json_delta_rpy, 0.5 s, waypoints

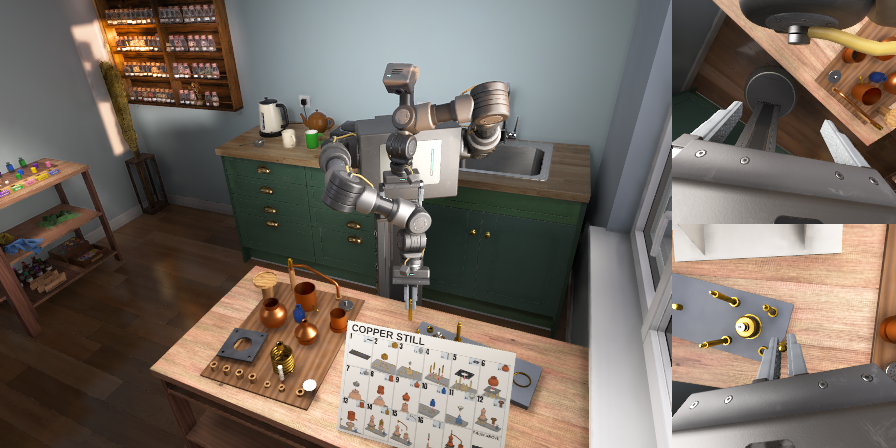R 523 -68 146, 37 -7 -93, -17 -98 0, 10. L 311 -62 385, 0 0 -100, 0 -100 0, 110. Base. Camera 1572 -279 1079, -86 0 -51, 4 100 -7

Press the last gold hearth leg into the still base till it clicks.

{"right": {"position": {"x": -8.8, "y": 67.7, "z": -36.0}, "rotation": {"roll": 0.1, "pitch": -0.1, "yaw": 0.0}, "grip": 0.00}, "left": {"position": {"x": -0.2, "y": 0.2, "z": 0.5}, "rotation": {"roll": -0.1, "pitch": 0.0, "yaw": 0.0}}}
